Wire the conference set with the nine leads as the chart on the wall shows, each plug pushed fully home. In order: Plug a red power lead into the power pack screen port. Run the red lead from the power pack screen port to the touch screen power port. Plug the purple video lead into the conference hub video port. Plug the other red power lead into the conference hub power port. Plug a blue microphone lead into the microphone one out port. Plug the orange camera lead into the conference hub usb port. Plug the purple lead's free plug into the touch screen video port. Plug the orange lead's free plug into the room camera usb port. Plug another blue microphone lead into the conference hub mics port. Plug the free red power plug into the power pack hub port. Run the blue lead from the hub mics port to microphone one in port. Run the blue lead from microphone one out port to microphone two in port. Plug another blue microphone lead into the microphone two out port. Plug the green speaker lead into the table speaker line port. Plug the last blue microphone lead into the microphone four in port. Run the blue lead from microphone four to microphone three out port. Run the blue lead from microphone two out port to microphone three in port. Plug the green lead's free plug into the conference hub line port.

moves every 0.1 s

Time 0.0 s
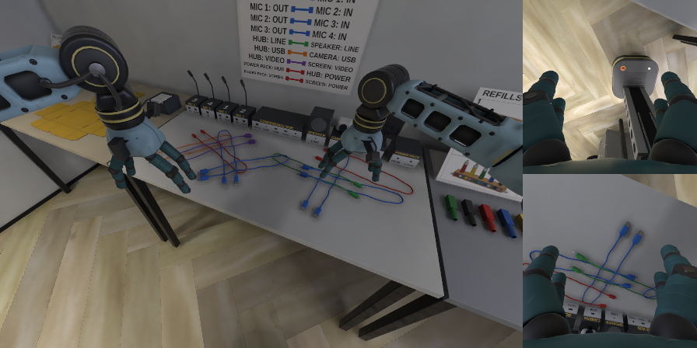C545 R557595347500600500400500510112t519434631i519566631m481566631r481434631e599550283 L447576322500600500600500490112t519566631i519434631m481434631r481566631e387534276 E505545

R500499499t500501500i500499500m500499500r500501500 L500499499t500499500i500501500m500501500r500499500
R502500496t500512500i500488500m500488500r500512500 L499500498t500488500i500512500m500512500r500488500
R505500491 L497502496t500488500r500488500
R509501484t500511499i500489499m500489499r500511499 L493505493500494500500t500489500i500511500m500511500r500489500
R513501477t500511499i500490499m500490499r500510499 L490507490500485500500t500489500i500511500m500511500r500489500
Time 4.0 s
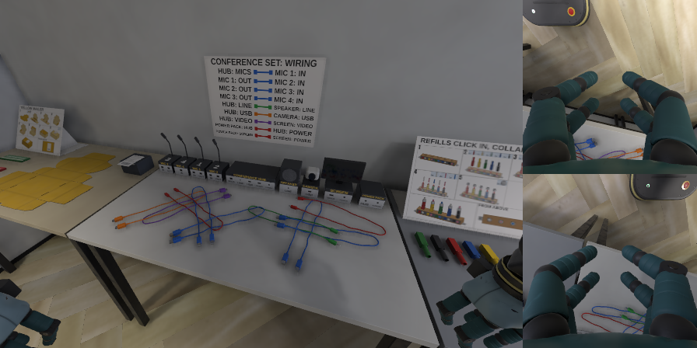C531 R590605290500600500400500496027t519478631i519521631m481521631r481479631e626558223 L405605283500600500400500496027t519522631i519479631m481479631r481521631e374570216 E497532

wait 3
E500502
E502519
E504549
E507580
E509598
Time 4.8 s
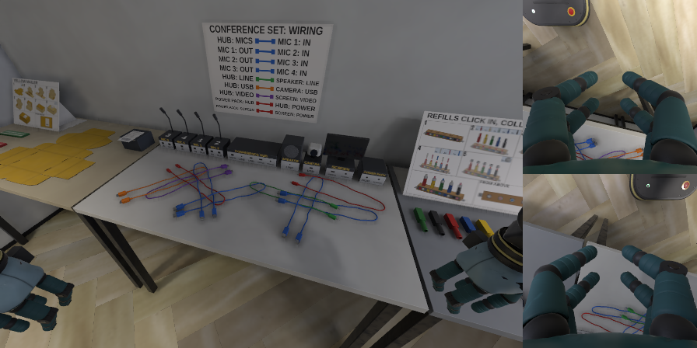C540 R590601290500600500400500497027t519478631i519521631m481521631r481479631e626555223 L405601285500600500400500497027t519522631i519479631m481479631r481521631e374567219 E498540

E509593
E506567
hold
hold
hold
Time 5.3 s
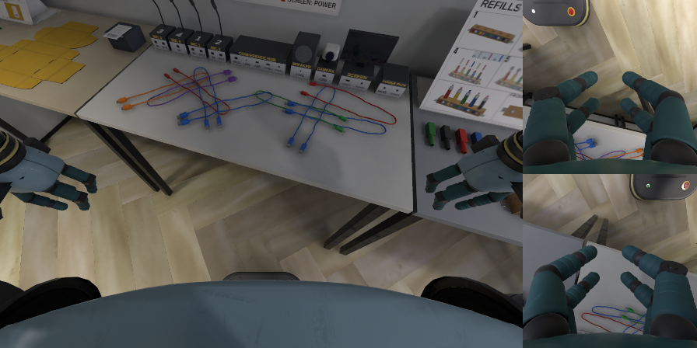C560 R592595292500600500400500500027t519478631i519521631m481521631r481479631e626548224 L407595292500600500400500500027t519522631i519479631m481479631r481521631e373560227 E500560

hold
hold
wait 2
B503501500
B509503499
B517505497
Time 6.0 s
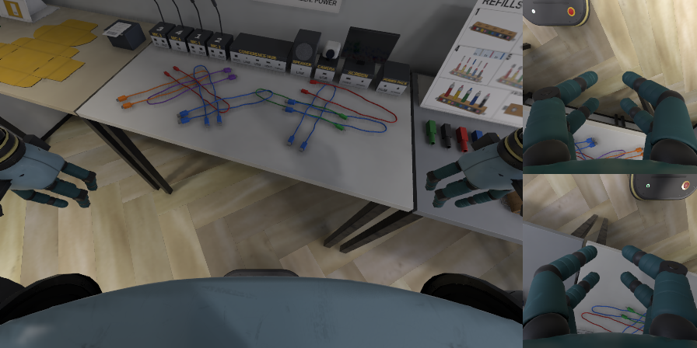C560 R592594292500600500400500500027t519478631i519521631m481521631r481479631e626548225 L407594293500600500400500500027t519522631i519479631m481479631r481521631e373560228 E500560

B525507495
B534510494
B541512493
B547514492
B553515492
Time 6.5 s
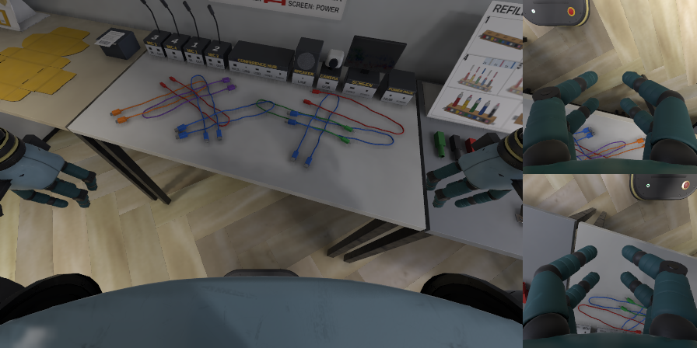C560 R592594292500600500400500500027t519478631i519521631m481521631r481479631e626548224 L407594292500600500400500500027t519522631i519479631m481479631r481521631e373560227 E500560

B558516491
B562517490
B565519489
B567519489
B567519489
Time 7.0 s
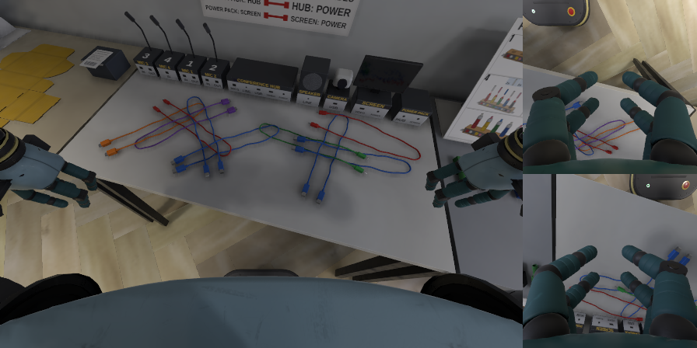C560 R592595292500600500400500500027t519478631i519521631m481521631r481479631e626548224 L407595292500600500400500500027t519522631i519479631m481479631r481521631e373560227 E500560

B567519489
B566519489
B564518489
B560517490
B555516491
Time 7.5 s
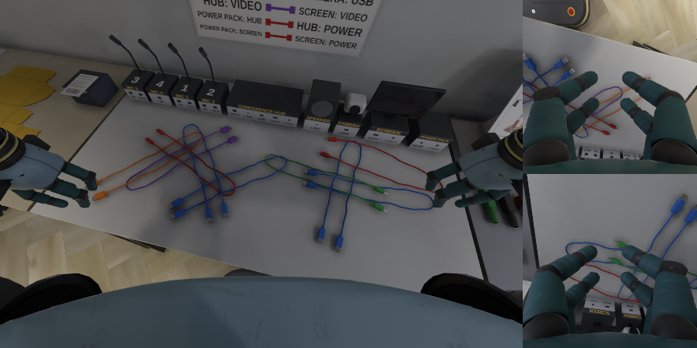C560 R592595292500600500400500500027t519478631i519521631m481521631r481479631e625548226 L407595292500600500400500500027t519522631i519479631m481479631r481521631e373560230 E500560

B550515492
B544513493
B537511494
B529508495
B521506496
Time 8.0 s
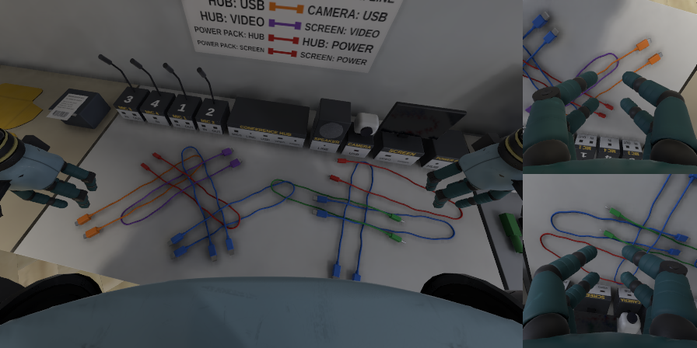C560 R592594291500600500400500500027t519478631i519521631m481521631r481479631e626548223 L407595292500600500400500500027t519522631i519479631m481479631r481521631e374560226 E500560

B513504498
hold
hold
hold
hold
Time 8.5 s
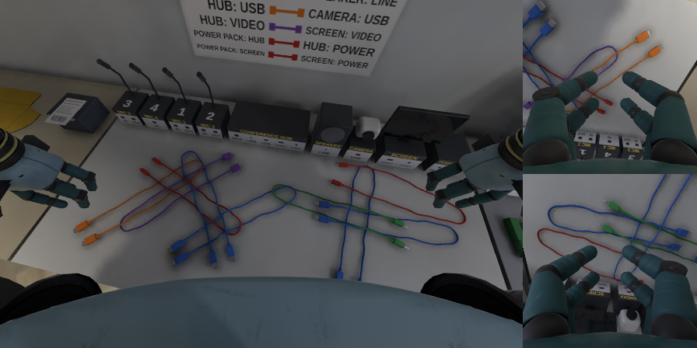C560 R592594292500600500400500500027t519478631i519521631m481521631r481479631e626548224 L407594292500600500400500500027t519522631i519479631m481479631r481521631e373560227 E500560

hold
hold
hold
hold
R494505504500493500500i500499500m500499500r500501500
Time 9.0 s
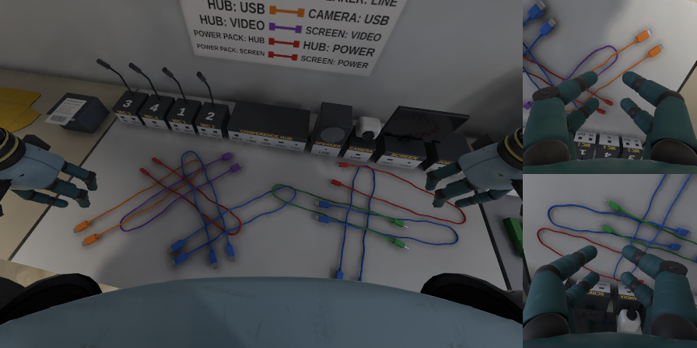C560 R592595292500600500400500500027t519478631i519521631m481521631r481479631e626548224 L407595292500600500400500500027t519522631i519479631m481479631r481521631e373560227 E500560

R487511511500485500500t500505499i500492498m500492498r500508498
R478519520500474500500t500502500i500498500m500498500r500502500
R471525527500466500500t500506498i500490497m500490497r500510497
R464531533501458501500t500499501i500502501m500502501r500498501
R459536536501453501500
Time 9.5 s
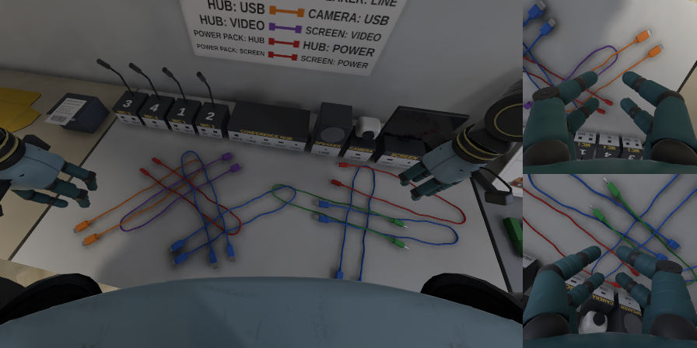C560 R583603301500600499407500463015t519483630i519515629m481515629r481485629e627548239 L407595292500600500400500500027t519522631i519479631m481479631r481521631e373560227 E500560

R457540537501450501500
R458542536501450500500
R462541533501454500500e483513555
R467538528502460501500
R475530522502474501500
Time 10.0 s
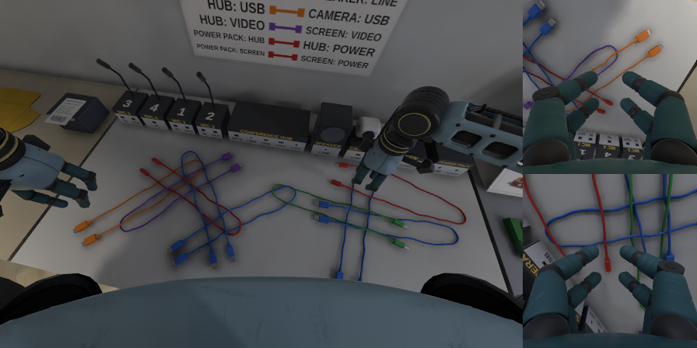C560 R566620316500600499453499412022t519480631i519519631m481519631r481481631e621554265 L407595292500600500400500500027t519522631i519479631m481479631r481521631e374560227 E500560

R483523515
R491513508
R496506503501499500500
hold
hold
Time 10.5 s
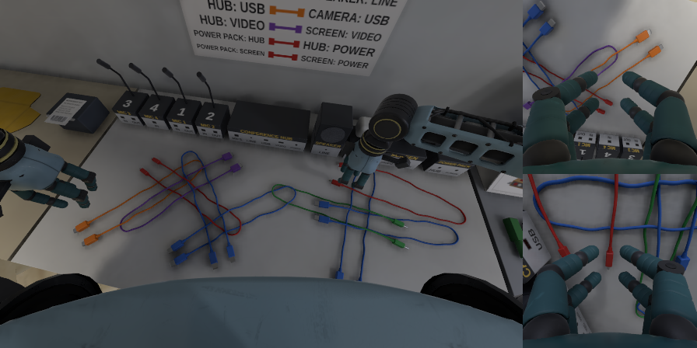C560 R561627320500600500463500407022t519480631i519519631m481519631r481481631e618556271 L407595292500600500400500500027t519522631i519479631m481479631r481521631e374560227 E500560

hold
hold
hold
R501499499
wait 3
R501511498501504500500
R500522498501507500500
R500530498500508500500
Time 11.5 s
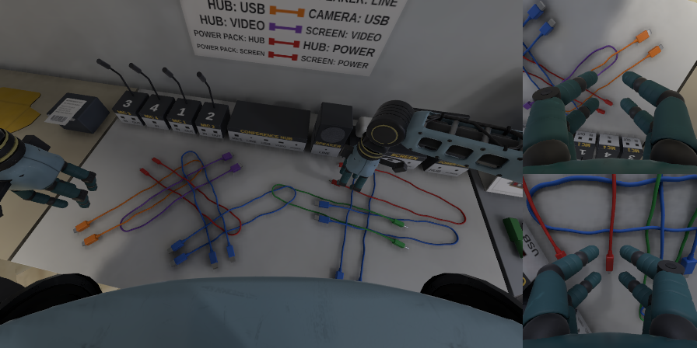C560 R561631320500600500459500409022t519480631i519519631m481519631r481481631e618557271 L407595292500600500400500500027t519522631i519479631m481479631r481521631e374560227 E500560

R500530498500506500500
R501523498
R501515499t500506500i500495500m500495500r500505500
hold
R500502499t500506500i500495500m500495500r500505500
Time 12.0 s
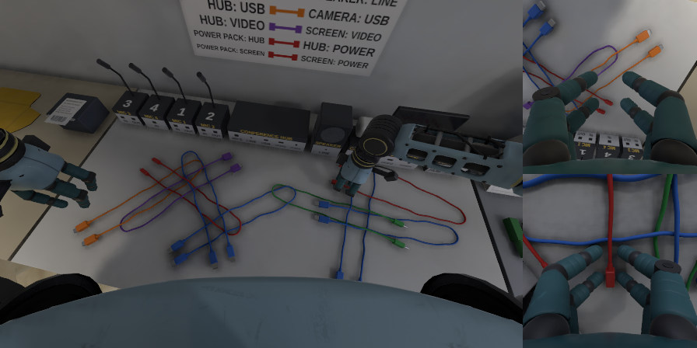C560 R562639320500600500455500411014t519485631i519515631m481515631r481485631e617560272 L407595292500600500400500500027t519522631i519479631m481479631r481521631e374560227 E500560

Rt500506500i500495500m500495500r500505500
Rt500506500i500495500m500495500r500505500
Rt500506500i500495500m500495500r500505500
Rt500506500i500495500m500501500r500500499
Rt500506499i500495500m500501499r500500499
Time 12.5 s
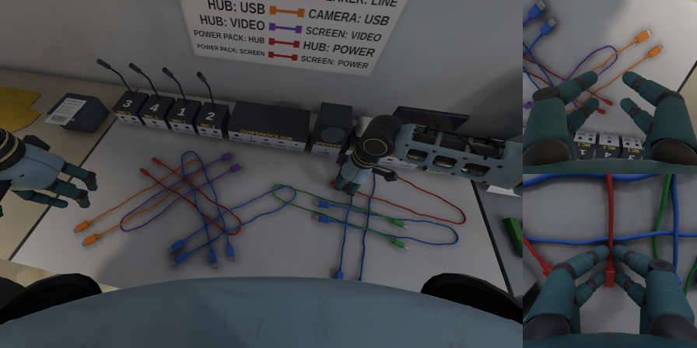C560 R562639320500600500455500411002t519492632i519510632m481513632r481487631e617560272 L407595292500600500400500500027t519522631i519479631m481479631r481521631e374560227 E500560

Rt500507499i500494499
Rt500508497i500490496m500490497r500509497
Rt500520488i500471483m500471485r500528485
Rt500531478i500457465m500458469r500541469
Rt500534474i500454459m500455462r500544463
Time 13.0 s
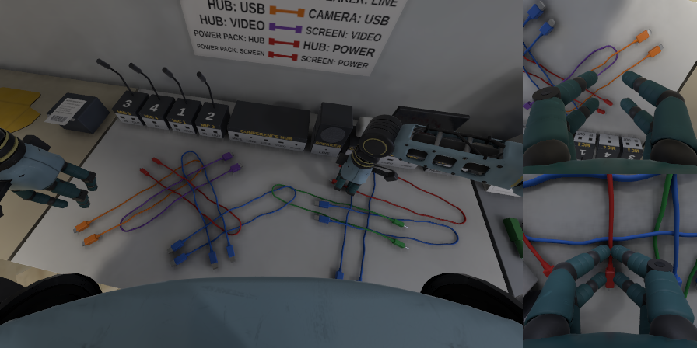C560 R562639320500600500455500411000t519493632i519508631m481511631r481489630e617560272 L407595292500600500400500500027t519522631i519479631m481479631r481521631e374560227 E500560

R500499499
R500497499i500456460
R500491499t500531477i500458461
R500485499
R501479499
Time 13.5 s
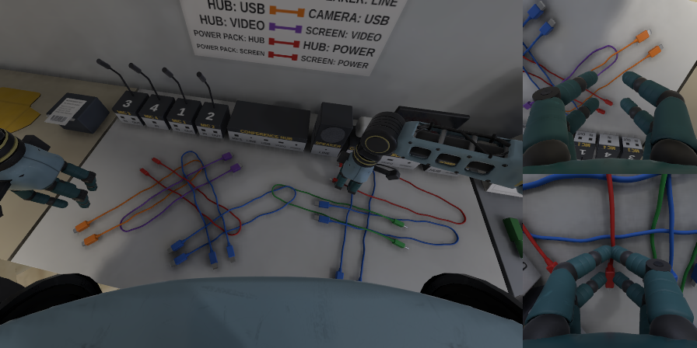C560 R561635320500600500455500411000t519496630i519506630m481510631r481489630e617560271 L407595292500600500400500500027t519522631i519479631m481479631r481521631e374560227 E500560

R501477499
R500479499
R500484500
R500490499
hold
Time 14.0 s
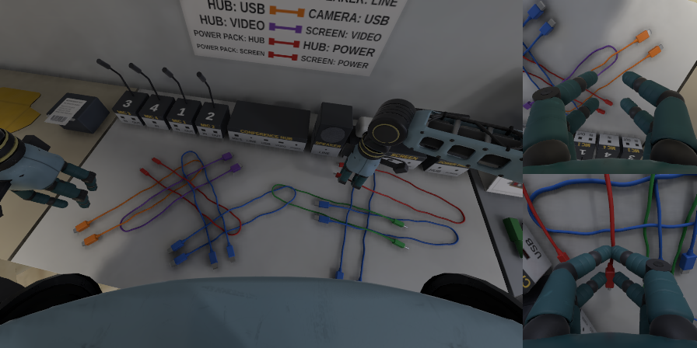C560 R562628320500600500455500411000t519496630i519506630m481510631r481489630e618557270 L407595292500600500400500500027t519522631i519479631m481479631r481521631e374560227 E500560

hold
hold
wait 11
R502490499500504500500
R507480499500509500500
R520473499500516500500
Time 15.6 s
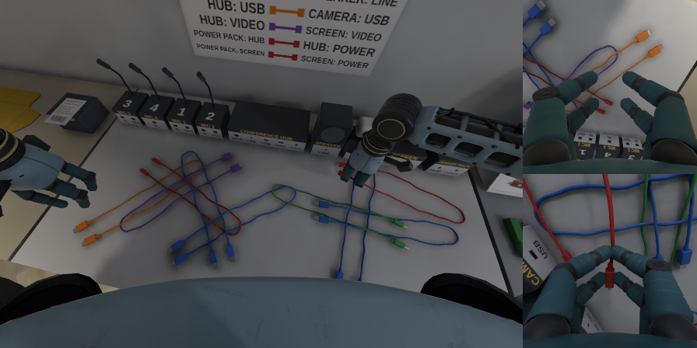C560 R563624319500600500450500413000t519496630i519507630m481510631r481489630e619556269 L407595292500600500400500500027t519522631i519479631m481479631r481521631e374560227 E500560

R537473497500521500500
R554480493500526500500
R566489489500529500500
R572497486500531500500
R573501483499531500500
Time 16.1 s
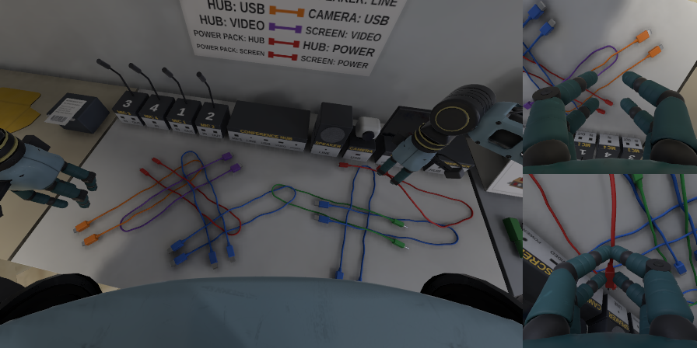C560 R587618316499600501420500440000t519496630i519507631m481510631r481489630e625552253 L407595292500600500400500500027t519522631i519479631m481479631r481521631e373560227 E500560

R573503481499531499500t499530478
R573504480500531499500
R573505480500531499500e503494463
R573507482500531499500e501496470
R572512489500532499500e501499485
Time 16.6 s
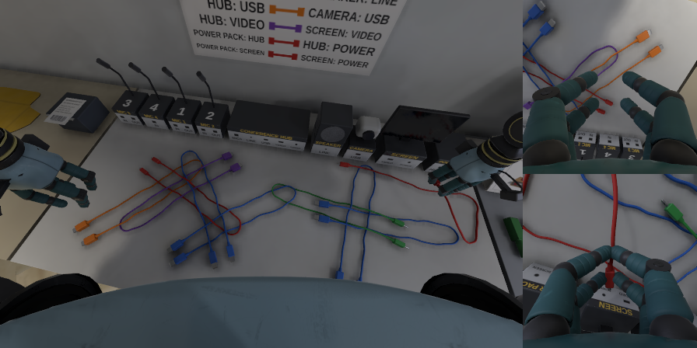C560 R619620309499600500401499483000t519497630i519507631m481510631r481489630e627548235 L407594292500600500400500500027t519522631i519479631m481479631r481521631e373560227 E500560

R570517497500531499500e500501501
R561523508500529499500e500504516
R550526517500524499500
R535524520500516499500
R522519518
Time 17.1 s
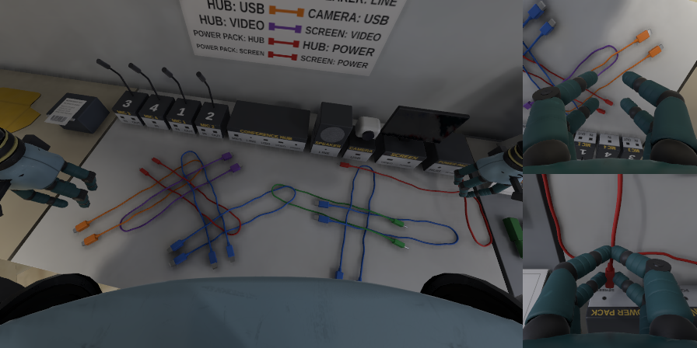C560 R642630313499600500402499519000t519497630i519507631m481510631r481489630e627550241 L407594292500600500400500500027t519522631i519479631m481479631r481521631e373560227 E500560

R510511511
R503505505
hold
hold
hold
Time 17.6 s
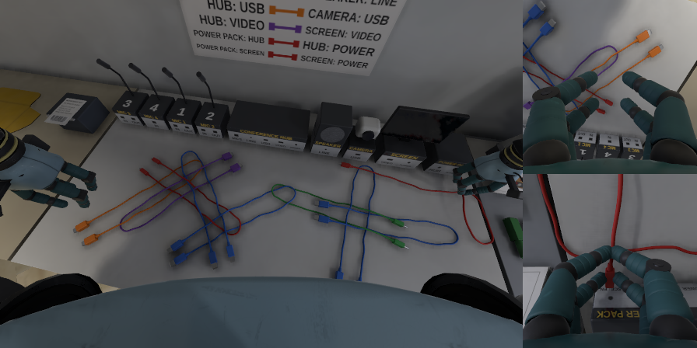C560 R644632315500600500402500520000t519497630i519507631m481510631r481489630e627552245 L407594292500600500400500500027t519522631i519479631m481479631r481521631e373560227 E500560

hold
hold
hold
R499499499
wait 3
R499499500501500500500
R500499502503499499500
R500499504505498499500
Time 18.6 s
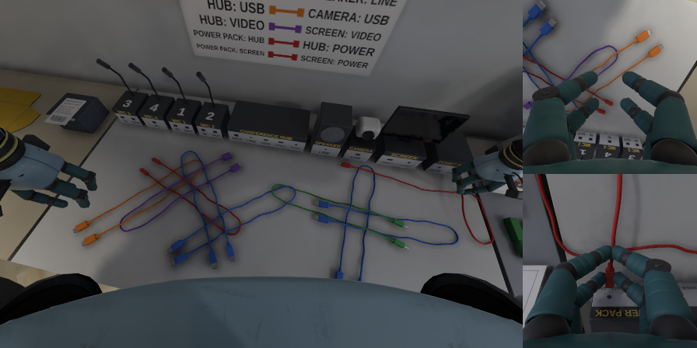C560 R644632316500600502402500519000t519497629i519507631m481510631r481489630e627551245 L407594292500600500400500500027t519522631i519479631m481479631r481521631e373560227 E500560

R501499505505498499500
R501499505504498499500
R501499505
R501499505
R500499505
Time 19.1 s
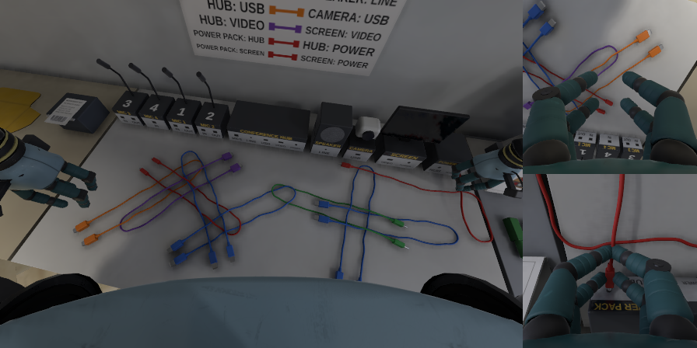C560 R644632318501600506401500517000t519497629i519507631m481510631r481489630e627551245 L407594292500600500400500500027t519522631i519479631m481479631r481521631e373560227 E500560

R501499505
R501499506
R501499507
R501500508
R501500509
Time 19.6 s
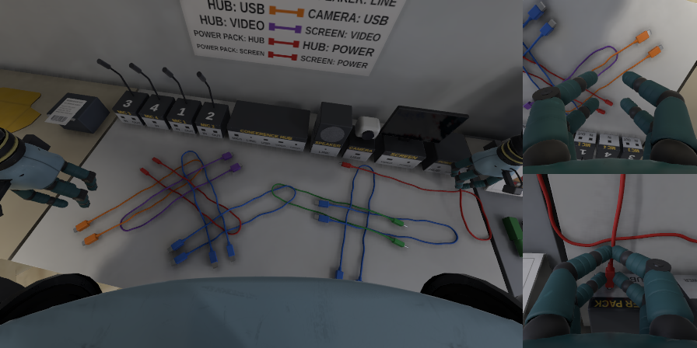C560 R645632320501600505401500517000t519497629i519507631m481510631r481489630e627552248 L407594292500600500400500500027t519522631i519479631m481479631r481521631e373560228 E500560

R501500510
R501500510
hold
R501500507
hold
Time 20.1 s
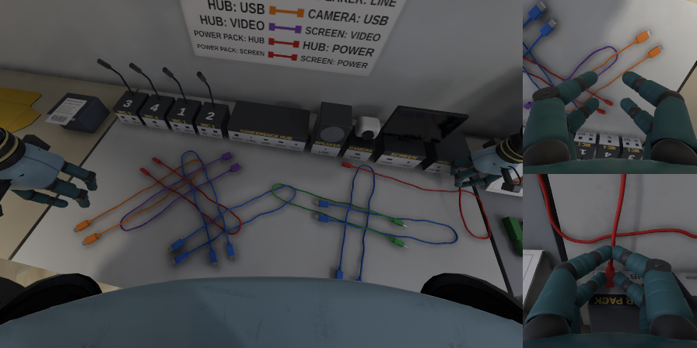C560 R645632322501600505401500517000t519497629i519507631m481510631r481489630e626553249 L407594293500600500400500500027t519522631i519479631m481479631r481521631e374560228 E500560

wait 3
R500500505t499526481i500461466m500459467r500540468
Rt499510492i500477484m500475485r500524485
Rt500491500i500502498m500499498r500501498
Rt499484502i500513501m500509501r500491501
R500500504t499484503i500514501m500510501r500491501
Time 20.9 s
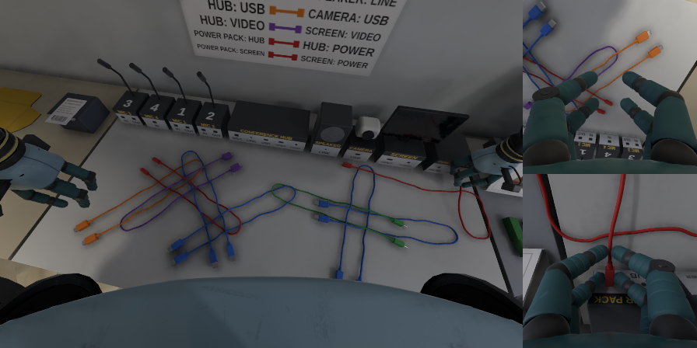C560 R645632322501600506401500517006t519488630i519511630m481513630r481486630e626553249 L407594292500600500400500500027t519522631i519479631m481479631r481521631e373560228 E500560

R500498501t499490502i500512501m500509501r500492501
R499489496497500501500t499498500i500504500m500504500r500496500
R498477492495500501500m500501500r500496501
R495465482495500501500i500499500m500499500r500499500
R489459475t500501500i500499500r500501500
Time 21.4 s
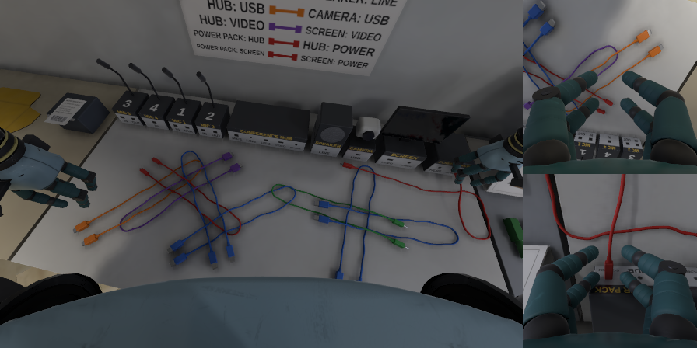C560 R644626320501600502401500517024t518480631i519520631m481520631r481479631e626551247 L407594292500600500400500500027t519522631i519479631m481479631r481521631e373560227 E500560

R470462479
R449470490499501501500
R433482507
R426491519499501501500
R424497526
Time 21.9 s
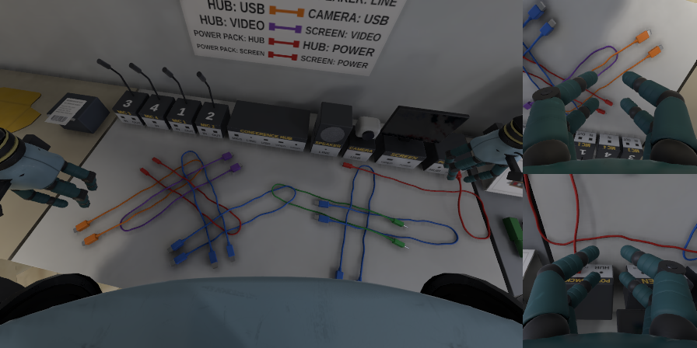C560 R624615318501600501402501518023t518481631i519520631m481520631r481480631e627549242 L407594292500600500400500500027t519522631i519479631m481479631r481521631e373560227 E500560

R424500528500501501500e495505541
R425500529500501501500e492504546
R425501528e487503549
R426506527500501500500
R427512525
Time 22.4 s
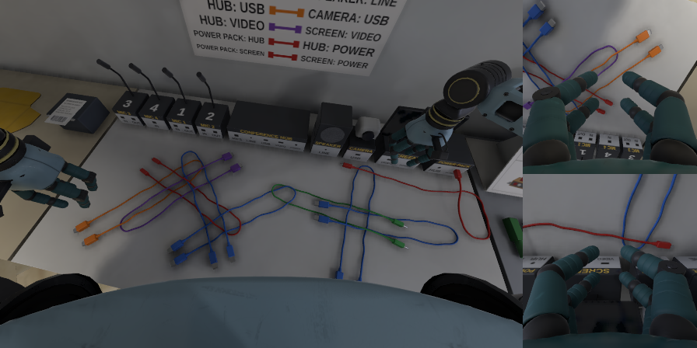C560 R592616331501600500402501519023t518481631i519520631m481520631r481480631e623552261 L407595292500600500400500500027t519522631i519479631m481479631r481521631e373560227 E500560

R434520522
R443524517501501501500
R458524511
R471521506
R484513503
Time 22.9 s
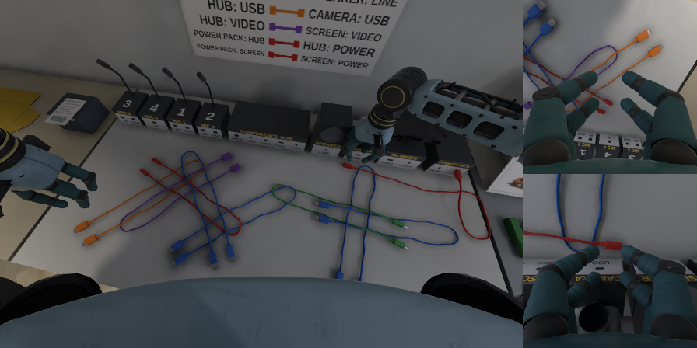C560 R569625338501600500402501521023t518481631i519520631m481519631r481480631e614556277 L407595292500600500400500500027t519522631i519479631m481479631r481521631e374560226 E500560

R493507501
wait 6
R502500500
hold
hold
hold
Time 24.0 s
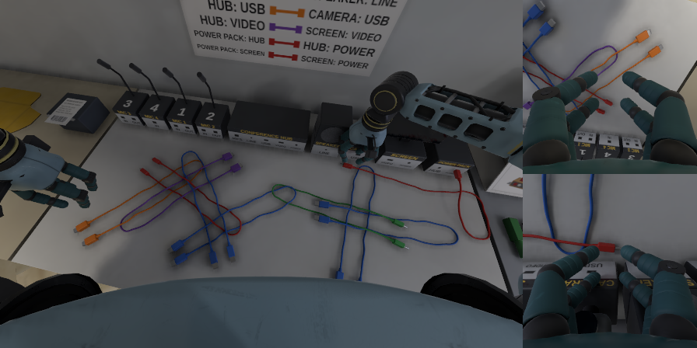C560 R568627339500600501402500520023t518481631i519520631m481520631r481480631e613557278 L407595292500600500400500500027t519522631i519479631m481479631r481521631e374560227 E500560

R502504497503500500500t500505500i500495500m500495500r500505500
R502508495506500499500
R502513494t500505500i500495500m500494500r500505500e506500492
R501516494t500505500i500495500m500494500r500505500e502501497
R501518496t500505500i500495500m500495500r500505500
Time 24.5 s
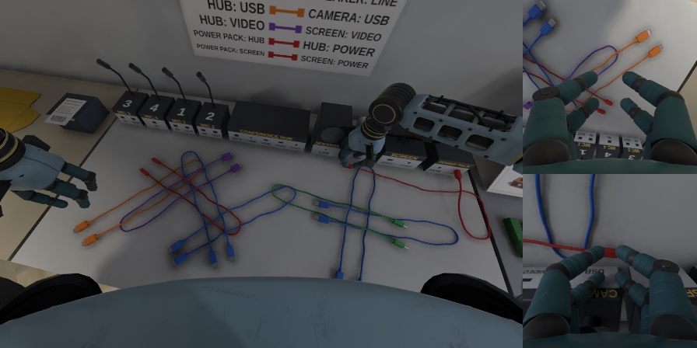C560 R568631337501600506402500520009t518488631i519513631m481513631r481487631e614557276 L407595292500600500400500500027t519522631i519479631m481479631r481521631e373560227 E500560

R501519497t500505500i500495500m500494500r500505500
R501517498t500505500i500495500m500494500r500505500
R501514499t500505500i500495500m500494500r500505500
R500510499t500504500i500495500m500495500r500505500
R499507498t500504499i500495498m500494498r500506498
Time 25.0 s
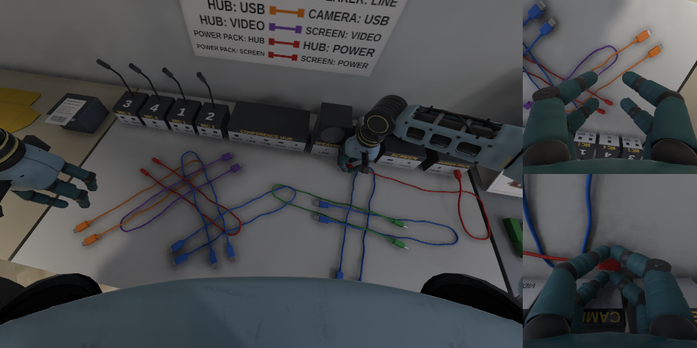C560 R568638337501600506402500520000t518494632i519508632m481506632r481492632e614560277 L407595292500600500400500500027t519522631i519479631m481479631r481521631e374560227 E500560

R499504494t500515492i500479488m500478487r500522488
R498501489t500510495i500485493m500485492r500515493
R497500483t500504499i500495498m500494498r500505498
R496500478t501512494i500481490m500481490r500519490
R496500475t501519489i500471482m500471481r500529481
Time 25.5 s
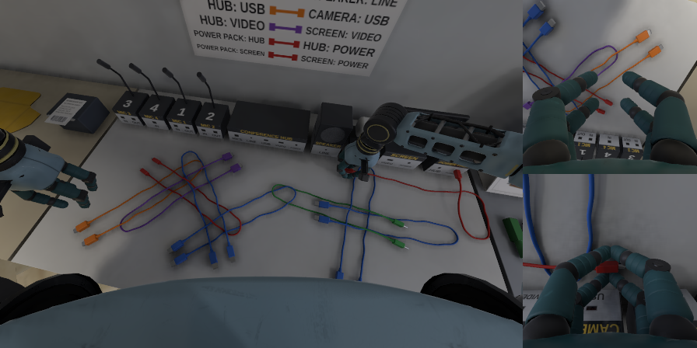C560 R567638331501600506402500520000t518496631i519506631m481504631r481494631e615560274 L407595292500600500400500500027t519522631i519479631m481479631r481521631e374560227 E500560

R495500474t500524484i500465474m500465473r500535474
R496500478t500526482i500462470m500463469r500538470
R497499483t500528480i500460465m500460464r500540465
R499495490t500530477i500457460m500458459r500543460
R500489495t500529477r500542460
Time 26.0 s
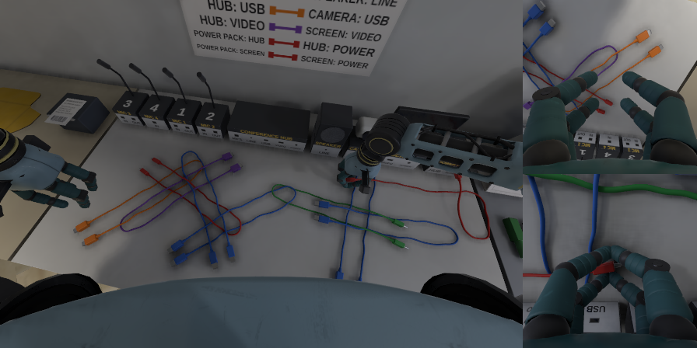C560 R566638323501600506402500520000t518497630i519506631m481504631r481495631e618559270 L407595292500600500400500500027t519522631i519479631m481479631r481521631e374560227 E500560

R500479499t500520486i500467474m500468474r500533474
R500471500500499500500t500500497i500491493m500492493r500509493
R501471499500494500500t500485501i500512500m500514500r500488500
R502474499500487500500t500484501i500515501m500516500r500485500
R504479499500478500500m500514501r500486501
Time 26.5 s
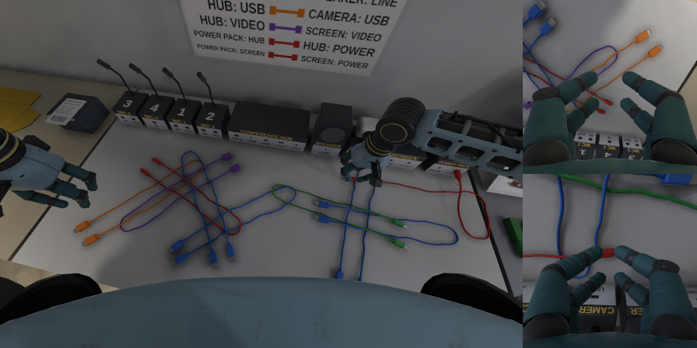C560 R566627323501600507401500511017t518483630i519516631m481516630r481485630e620556268 L407595292500600500400500500027t519522631i519479631m481479631r481521631e374560227 E500560

R504481499500470500500r500492501
R505484499500463500500
R506487499500458500500i500501500m500501500r500499500e504491494
R507491499500456500500t500501500m500499500r500501500
R507494499500455500500i500499500r500501500
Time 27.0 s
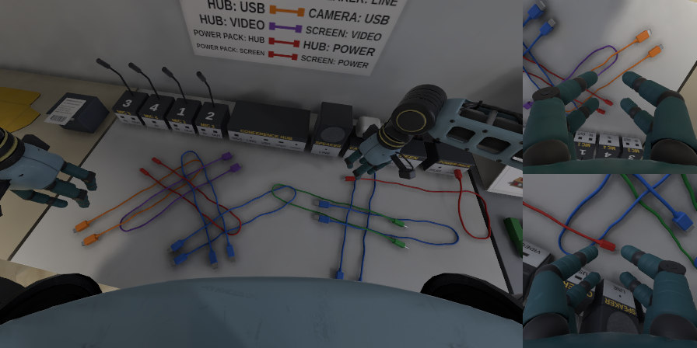C560 R568621323497600506411500455024t518480631i519520631m481520631r481480631e621553265 L407594292500600500400500500027t519522631i519479631m481479631r481521631e374560227 E500560

R506498499500455500500
R506502498500455500500
R506506498500459500500
R506510498500463500500
R504513499500471500500
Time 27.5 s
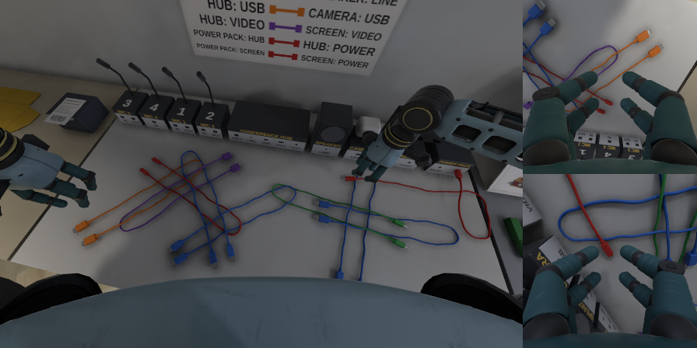C560 R571623323494600503453499412023t518480631i519519631m481519631r481481631e622553263 L407594292500600500400500500027t519522631i519479631m481479631r481521631e373560227 E500560

R503514499500479500500
R502511499500488500500
hold
hold
hold
hold
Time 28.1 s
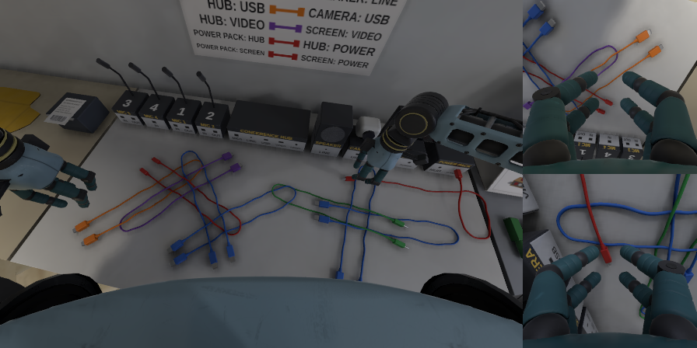C560 R571626323493600502467499406023t518480631i519519631m481519631r481481631e622554264 L407594292500600500400500500027t519522631i519479631m481479631r481521631e373560227 E500560

R501503502500491496500
R503508504499483493500
R504516506499478493500
R504522506500479496500
R503526504501484499500
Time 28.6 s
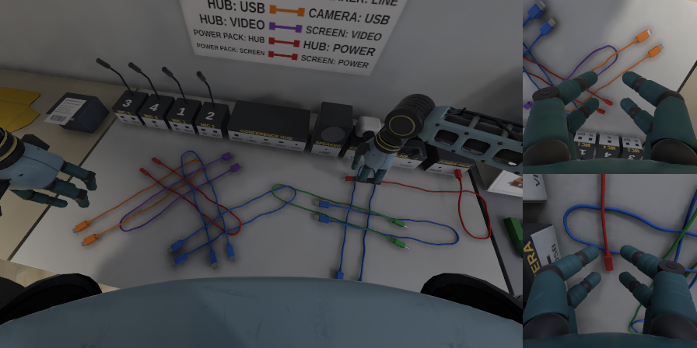C560 R573631325500600500488500401023t518480631i519519631m481519631r481481631e620556268 L407594292500600500400500500027t519522631i519479631m481479631r481521631e374560227 E500560

R502525501501490500500
R501518500501495500500
R501511499t500504500i500495500m500496500r500505500
hold
Rt500504500i500495500m500496500r500505500
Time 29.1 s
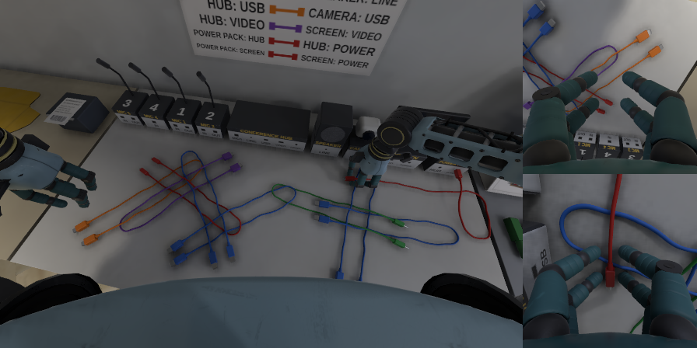C560 R573638325500600500497500400017t518483631i519516631m481517631r481484631e619558269 L407594292500600500400500500027t519522631i519479631m481479631r481521631e374560227 E500560

Rt500504500i500495500m500496500r500505500
Rt500504500i500495500m500496500r500505500
Rt500504500i500495500m500496500r500505500
Rt500504500i500495500m500501500r500499500
Rt500504501i500495500m500501500r500499500
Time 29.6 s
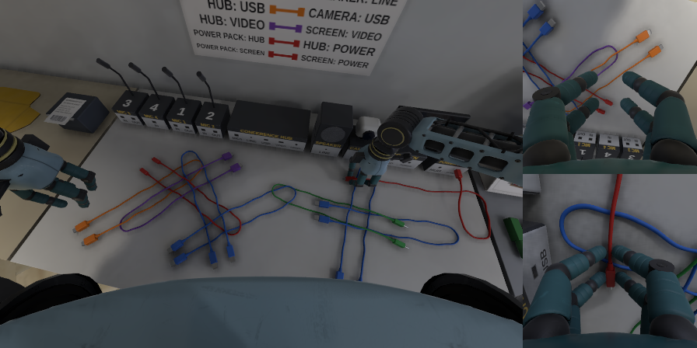C560 R573638325500600501497501400004t518489631i519509631m481514631r481488631e619558269 L407594292500600500400500500027t519522631i519479631m481479631r481521631e374560227 E500560

Rt500504501i500495500
Rt500505500i500495500
Rt500507499i500494499
Rt500508496i500489495m500490497r500510496
Rt500521488i500470481m500471485r500529484
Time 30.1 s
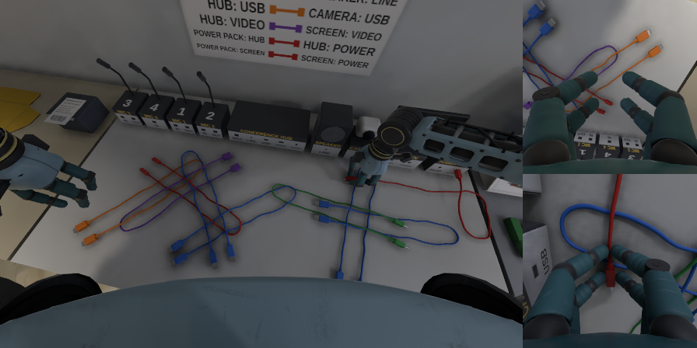C560 R573638325500600501497501400001t518491632i519509632m481513631r481488631e619558269 L407594292500600500400500500027t519522631i519479631m481479631r481521631e374560227 E500560

Rt500532478i500456463m500458469r500542468
Rt500535474i500454457m500456463r500544462
hold
hold
Rt500531477i500457459r500543463
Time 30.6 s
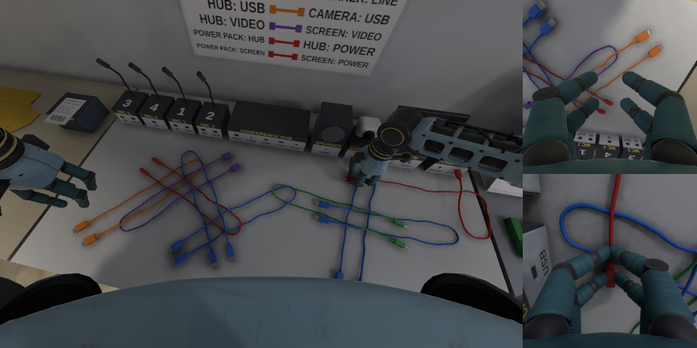C560 R573638325500600501497501400000t518495630i519505631m481511631r481490630e619558269 L407594292500600500400500500027t519522631i519479631m481479631r481521631e374560227 E500560

hold
R500498499
R500495499
R500490499e500494501
R500485500
R500480500
